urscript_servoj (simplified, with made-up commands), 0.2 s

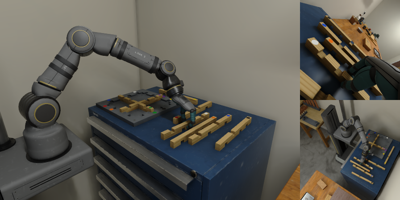R joints -2 35 -34 90 -21 48 82, 475 -284 16, 0 0 -100, -6 -100 0, 11, tips 13 27 106, 18 51 107, 4 51 106. Torso joints 575. Base. Camera -91 -718 390, 62 70 -36, 74 -67 -3
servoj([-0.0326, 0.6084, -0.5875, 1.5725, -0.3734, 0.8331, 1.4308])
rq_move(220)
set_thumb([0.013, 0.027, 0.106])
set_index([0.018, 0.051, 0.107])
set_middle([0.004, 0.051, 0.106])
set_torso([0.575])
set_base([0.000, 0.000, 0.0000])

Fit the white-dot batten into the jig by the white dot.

servoj([-0.0329, 0.6100, -0.5872, 1.5736, -0.3730, 0.8320, 1.4318])
rq_move(255)
set_thumb([0.014, 0.051, 0.098])
set_index([0.017, 0.039, 0.103])
set_middle([0.004, 0.038, 0.100])
set_base([0.000, 0.000, 0.0001])
